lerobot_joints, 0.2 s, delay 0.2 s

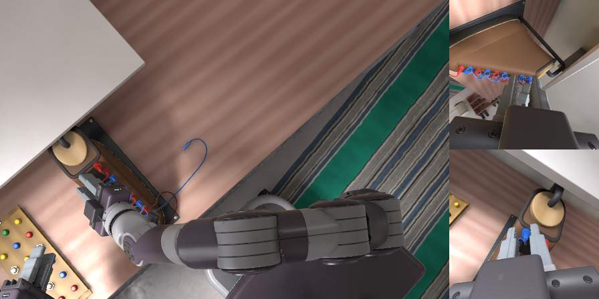R joints -48 34 16 96 73 -36 -74, 508 145 1099, 81 7 -58, 39 -80 46, 20. L joints 41 33 21 94 -113 -67 158, 469 306 1101, 48 -71 -52, 70 -5 71, 20. Torso joints 806. Base. Camera 258 -5 2266, 8 -9 -99, -73 -69 0
{"right_j1.pos": -48.5, "right_j2.pos": 34.4, "right_j3.pos": 16.4, "right_j4.pos": 96.0, "right_j5.pos": 73.0, "right_j6.pos": -35.6, "right_j7.pos": -73.9, "right_grip.pos": 21, "left_j1.pos": 40.7, "left_j2.pos": 32.7, "left_j3.pos": 21.2, "left_j4.pos": 94.4, "left_j5.pos": -113.1, "left_j6.pos": -66.6, "left_j7.pos": 157.9, "left_grip.pos": 21, "t1.pos": 805.6, "forward.pos": 0.0, "left.pos": 0.0, "turn_left.pos": 0.0}

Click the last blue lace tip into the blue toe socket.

{"right_j1.pos": -46.5, "right_j2.pos": 21.5, "right_j3.pos": 21.6, "right_j4.pos": 105.5, "right_j5.pos": 58.2, "right_j6.pos": -27.4, "right_j7.pos": -65.2, "right_grip.pos": 21, "left_j1.pos": 40.7, "left_j2.pos": 32.7, "left_j3.pos": 21.1, "left_j4.pos": 94.4, "left_j5.pos": -113.1, "left_j6.pos": -66.6, "left_j7.pos": 158.0, "left_grip.pos": 21, "t1.pos": 805.6, "forward.pos": 0.0, "left.pos": 0.0, "turn_left.pos": 0.0}
